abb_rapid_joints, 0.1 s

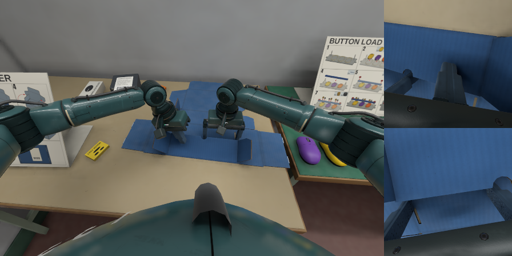R joints 68 18 -82 74 69 -85 55, 515 -71 15, 1 0 -100, 0 100 0, 110. L joints 67 33 -82 90 84 -69 41, 475 70 37, -1 -35 -93, 22 91 -35, 0. Torso joints 368. Base. Head 5 48. Camera 103 6 514, 67 5 -74, 8 -100 0
T_ROB_R: MoveAbsJ [67.8,17.8,-81.6,73.7,69.0,-85.2,55.1], vmax, fine, tool0;
T_ROB_R: g_MoveTo 109.9;
T_ROB_L: MoveAbsJ [67.0,33.2,-81.9,90.2,83.7,-68.7,40.6], vmax, fine, tool0;
T_ROB_L: g_MoveTo 0.0;
Set_torso [367.8];
Set_base [0.0,0.0,0.0];
Set_head [4.6,48.1];

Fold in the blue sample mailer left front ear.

T_ROB_R: MoveAbsJ [66.9,17.4,-82.1,72.4,68.5,-83.9,54.6], vmax, fine, tool0;
T_ROB_R: g_MoveTo 110.0;
T_ROB_L: MoveAbsJ [67.1,32.9,-81.4,89.1,84.6,-70.3,46.9], vmax, fine, tool0;
T_ROB_L: g_MoveTo 0.2;
Set_torso [366.2];
Set_head [4.5,48.1];
